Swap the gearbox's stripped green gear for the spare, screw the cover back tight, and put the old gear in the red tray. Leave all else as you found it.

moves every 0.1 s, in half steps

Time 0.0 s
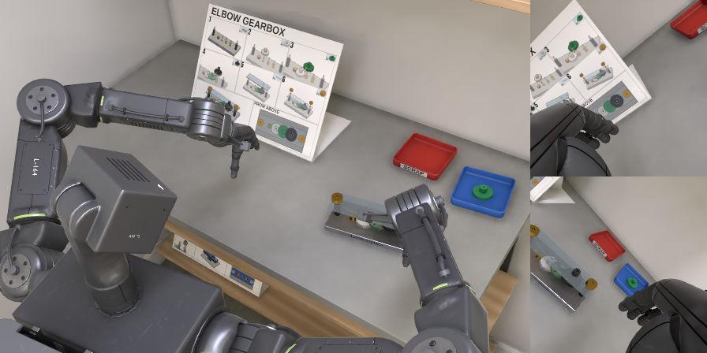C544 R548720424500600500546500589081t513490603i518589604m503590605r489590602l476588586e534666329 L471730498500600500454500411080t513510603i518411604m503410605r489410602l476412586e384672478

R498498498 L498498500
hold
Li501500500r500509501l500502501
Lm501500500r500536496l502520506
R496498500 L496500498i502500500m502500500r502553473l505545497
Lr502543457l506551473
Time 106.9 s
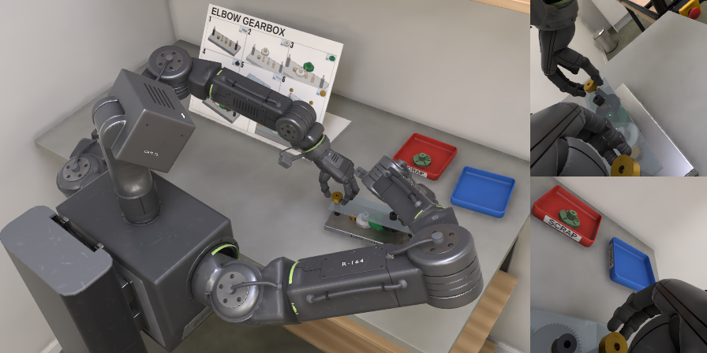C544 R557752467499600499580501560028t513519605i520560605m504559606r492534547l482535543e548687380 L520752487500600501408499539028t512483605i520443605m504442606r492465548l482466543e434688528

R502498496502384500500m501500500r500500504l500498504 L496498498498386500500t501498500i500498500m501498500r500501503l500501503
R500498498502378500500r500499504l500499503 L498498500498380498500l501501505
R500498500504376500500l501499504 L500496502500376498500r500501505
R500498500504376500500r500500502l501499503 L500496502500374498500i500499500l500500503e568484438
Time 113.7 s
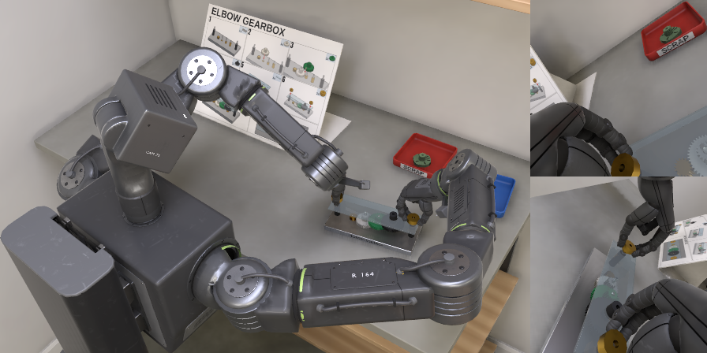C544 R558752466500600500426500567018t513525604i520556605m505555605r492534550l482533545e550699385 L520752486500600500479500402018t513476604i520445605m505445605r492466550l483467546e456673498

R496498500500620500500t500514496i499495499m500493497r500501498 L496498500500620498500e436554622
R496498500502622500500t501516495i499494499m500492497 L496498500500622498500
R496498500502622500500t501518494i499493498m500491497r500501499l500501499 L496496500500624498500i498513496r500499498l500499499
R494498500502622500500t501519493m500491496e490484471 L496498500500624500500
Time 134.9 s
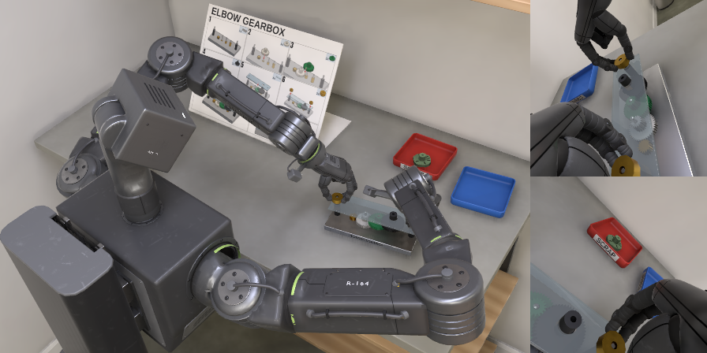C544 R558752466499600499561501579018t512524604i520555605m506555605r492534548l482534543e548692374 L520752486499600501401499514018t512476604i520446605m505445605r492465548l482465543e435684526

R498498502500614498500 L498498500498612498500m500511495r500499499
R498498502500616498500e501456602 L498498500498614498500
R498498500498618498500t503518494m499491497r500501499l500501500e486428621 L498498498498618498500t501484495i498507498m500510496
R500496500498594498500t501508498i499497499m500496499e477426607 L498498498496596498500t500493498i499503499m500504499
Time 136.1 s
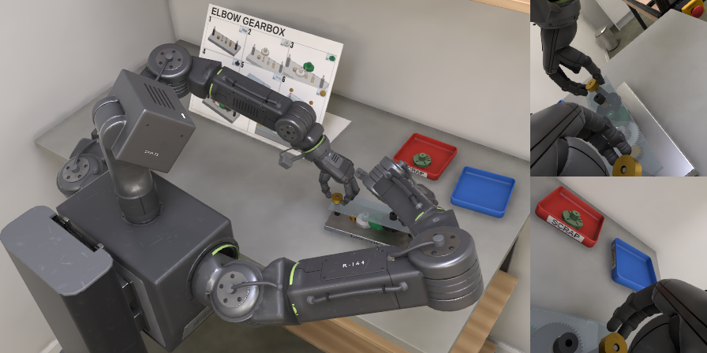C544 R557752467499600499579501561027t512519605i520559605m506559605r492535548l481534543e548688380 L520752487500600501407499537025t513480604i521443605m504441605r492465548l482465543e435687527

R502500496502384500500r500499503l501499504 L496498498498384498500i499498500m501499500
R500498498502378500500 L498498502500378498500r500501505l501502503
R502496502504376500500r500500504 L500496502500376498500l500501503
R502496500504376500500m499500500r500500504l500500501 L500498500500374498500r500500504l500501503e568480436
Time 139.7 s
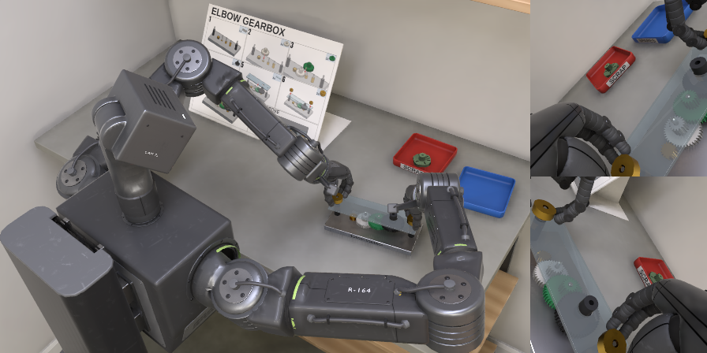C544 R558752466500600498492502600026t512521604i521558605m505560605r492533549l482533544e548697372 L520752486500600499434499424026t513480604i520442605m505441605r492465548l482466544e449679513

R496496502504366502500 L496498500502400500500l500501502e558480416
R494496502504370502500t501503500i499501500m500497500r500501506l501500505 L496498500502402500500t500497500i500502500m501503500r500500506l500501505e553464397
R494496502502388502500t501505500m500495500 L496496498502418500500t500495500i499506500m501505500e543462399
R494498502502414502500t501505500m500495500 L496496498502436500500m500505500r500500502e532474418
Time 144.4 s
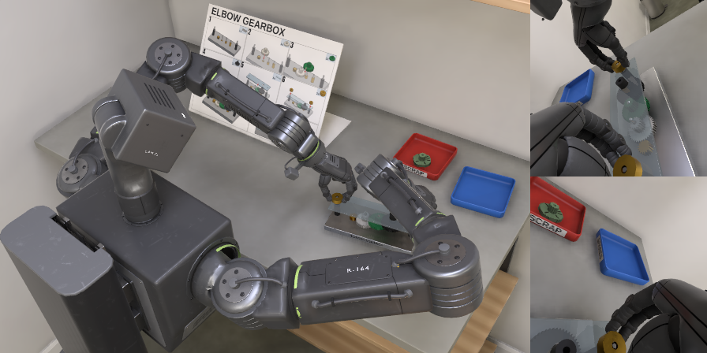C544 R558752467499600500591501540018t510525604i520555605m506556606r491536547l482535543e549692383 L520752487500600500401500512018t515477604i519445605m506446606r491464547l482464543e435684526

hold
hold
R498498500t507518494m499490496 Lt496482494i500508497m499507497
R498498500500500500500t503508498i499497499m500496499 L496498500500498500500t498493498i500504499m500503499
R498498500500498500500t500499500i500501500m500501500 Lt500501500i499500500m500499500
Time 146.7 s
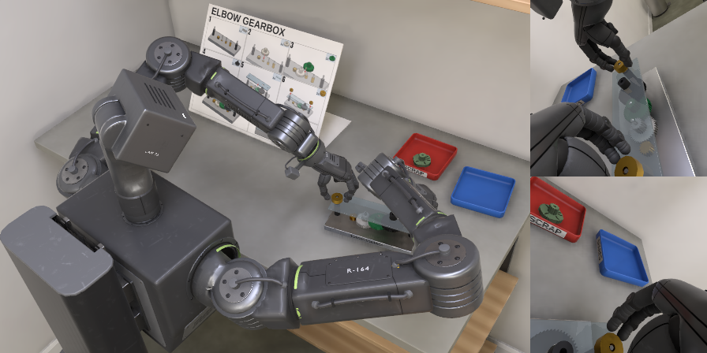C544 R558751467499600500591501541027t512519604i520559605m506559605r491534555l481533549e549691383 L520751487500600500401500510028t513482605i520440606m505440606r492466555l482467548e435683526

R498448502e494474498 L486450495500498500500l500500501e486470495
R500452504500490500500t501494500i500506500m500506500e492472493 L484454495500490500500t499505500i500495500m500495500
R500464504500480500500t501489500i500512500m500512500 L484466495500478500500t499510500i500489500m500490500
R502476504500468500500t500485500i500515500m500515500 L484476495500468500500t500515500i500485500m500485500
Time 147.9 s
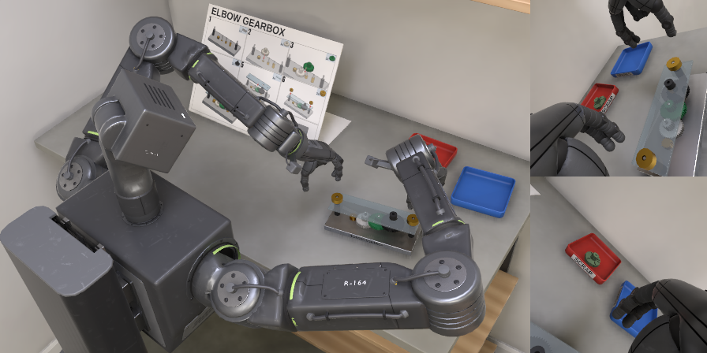C544 R560735469500600500555500584059t512503605i520575605m506575605r491534555l482533550e547689374 L511735483501600500410500456060t513497605i520424606m505425605r492467556l482467549e433666518

R502476504500460500500 L473476490500460500500
R502476506500460498500e500498502 L475476490500460500500
R502478506500462498500e500494504 L477478490500464502500e506468466
R502480504500468500500 L478482493500468502500e505462462
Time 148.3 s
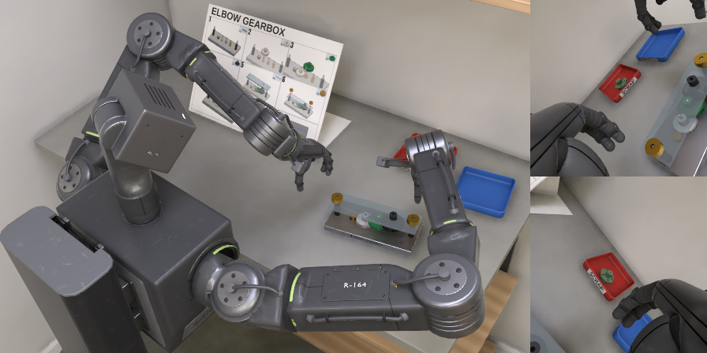C544 R561731470501600500532500595059t512503605i520575605m506575605r491534555l482533550e547689373 L507731481501600500424500435060t513497605i520424606m505425605r492467556l482467549e433661513

R500484502500478500500 L482486495500476502500e502466464
R498490502500486500500 L488490495500486500500e502476474
hold
L496498500500498500500
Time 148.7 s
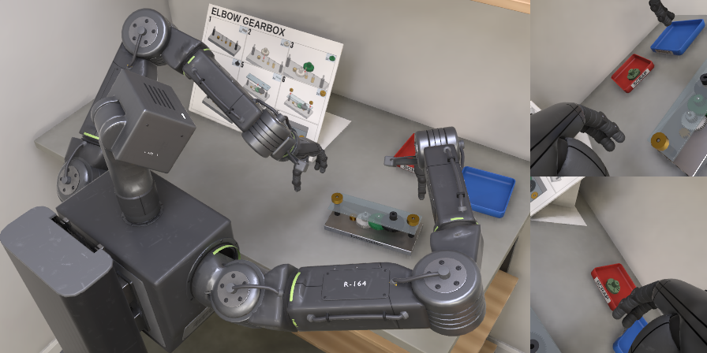C544 R561729471500600500522500598059t512503605i520575605m506575605r491534555l482533550e547689374 L505729481501600500432500427060t513497605i520424606m505425605r492467556l482467549e433656508

R498498500
hold
hold
hold
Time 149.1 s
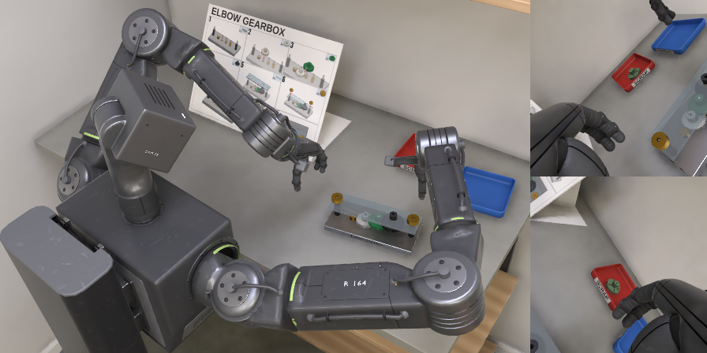C544 R561729471500600500522500598059t512503605i520575605m506575605r491534555l482533550e547689374 L505729481500600500432500427060t513497605i520424606m505425605r492467556l482467549e433656508

hold
hold
R498500500
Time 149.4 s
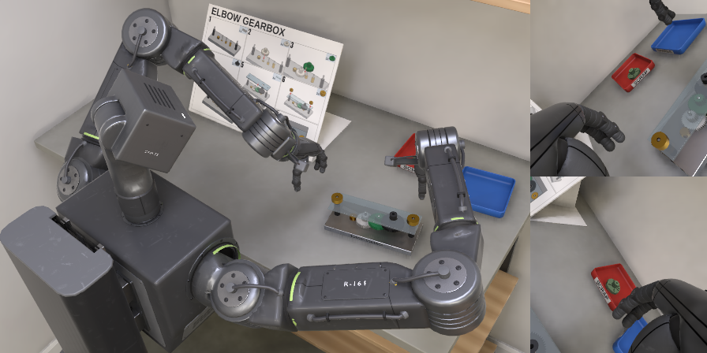C544 R561729471500600500522500598059t512503605i520575605m506575605r491534555l482533550e547689374 L505729481500600500432500427060t513497605i520424606m505425605r492467556l482467549e433656508

hold
hold
hold
hold
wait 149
done
